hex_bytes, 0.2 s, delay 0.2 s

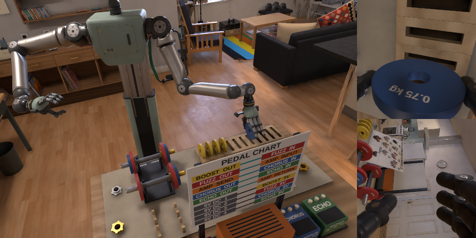R -639 610 1016, 98 -4 -19, -3 -100 1, 45, tips 0 -32 145, 23 31 146, 0 31 146, -23 31 147. L 337 879 1063, 10 96 -28, -31 29 90, 92, tips 0 58 145, 23 -85 141, 0 -52 147, -23 -86 142. Base. Camera 980, -5 59 81, 100 8 0

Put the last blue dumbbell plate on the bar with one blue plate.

800800800800800800A378008008008008008008008008008008008009E67936F684D8047FC63A800800800800800800800800800800800800800800800
